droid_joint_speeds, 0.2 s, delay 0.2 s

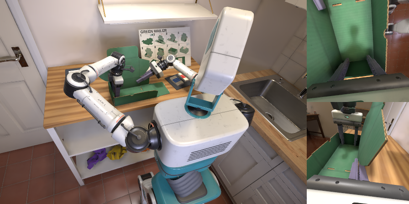R joints 71 9 -56 47 113 -73 -69, 593 86 50, -8 88 -46, 100 8 -2, 2. L joints 115 39 -116 89 -75 86 -41, 510 255 26, 0 11 -99, -100 -7 -1, 70. Torso joints 309. Base. Camera -276 339 767, 65 -29 -71, -32 -94 9

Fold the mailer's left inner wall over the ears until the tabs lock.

[0.00, -0.01, 0.00, -0.02, 0.00, 0.00, -0.01, 1.00, -0.04, 0.05, -0.02, 0.01, -0.04, -0.04, -0.03, 0.45, 0.000, 0.000, 0.000, 0.00]
